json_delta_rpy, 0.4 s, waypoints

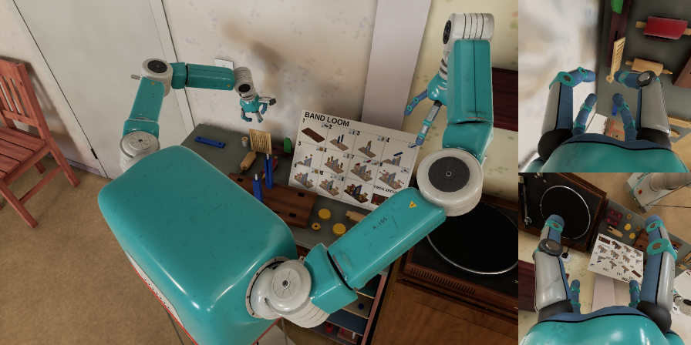R 525 -248 555, 0 0 -100, 1 100 0, 126, tips 0 -73 123, 72 0 123, 0 72 123, -72 0 123. L 571 433 207, 31 13 -94, -27 -94 -22, 39, tips 0 27 123, 26 0 123, 0 -26 123, -27 0 123. Base. Camera -191 -486 1125, 44 54 -72, 72 -69 -8

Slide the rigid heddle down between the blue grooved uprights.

{"right": {"position": {"x": 0.0, "y": 0.2, "z": 0.1}, "thumb": {"thumb_x": 0.0, "thumb_y": 0.1, "thumb_z": 0.0}}, "left": {"position": {"x": 5.3, "y": 1.5, "z": -29.3}, "rotation": {"roll": 13.0, "pitch": 9.5, "yaw": -42.9}, "grip": 0.32, "thumb": {"thumb_x": 0.0, "thumb_y": 0.2, "thumb_z": 0.0}, "index": {"index_x": 0.3, "index_y": 0.0, "index_z": 0.1}, "middle": {"middle_x": 0.0, "middle_y": -0.6, "middle_z": 0.0}, "ring": {"ring_x": 0.3, "ring_y": 0.0, "ring_z": -0.7}}}
